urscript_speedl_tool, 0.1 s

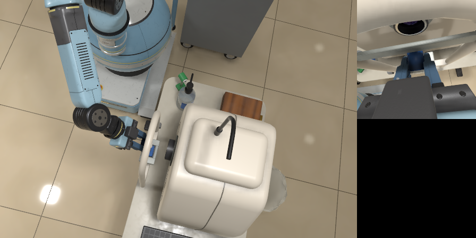R -11 1062 261, 68 72 -16, -23 0 -97, 29. Camera 1355, 9 95 31, 100 -9 0

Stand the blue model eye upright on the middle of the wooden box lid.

speedl(in_tool([0.013, 0.004, -0.067, 0.02, 0.22, -0.05]), a=5)
rq_move(253)
